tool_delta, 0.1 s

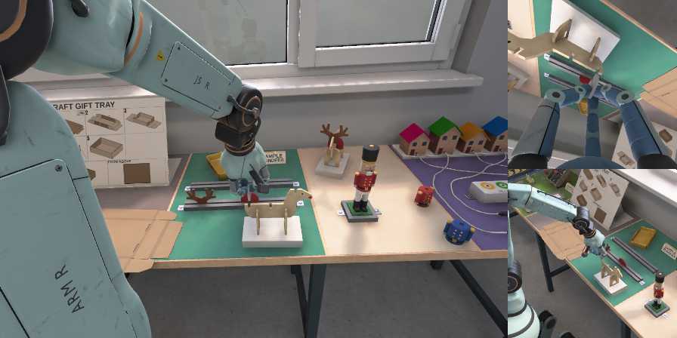R -35 380 526, 2 93 36, -100 0 7, 0, tips 0 -10 146, 5 4 145, -6 5 144. Base. Camera 537, -3 53 85, 100 5 0

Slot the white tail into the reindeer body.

R504501509499500497526t500527481i477479477m520480481 B500500500
